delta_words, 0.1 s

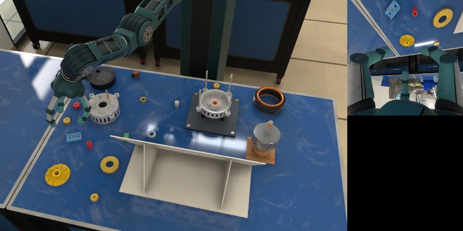R -351 788 631, -26 90 -35, 52 -18 -83, 79, tips 0 -48 152, 41 24 153, -42 24 153. Base. Camera 981, -1 78 63, 100 1 0

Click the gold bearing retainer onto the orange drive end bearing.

R left 2 down 3 near 13 tipnear 10 cw 14 tipright 3 open 1t500500500i500501500m500500500 B500500500
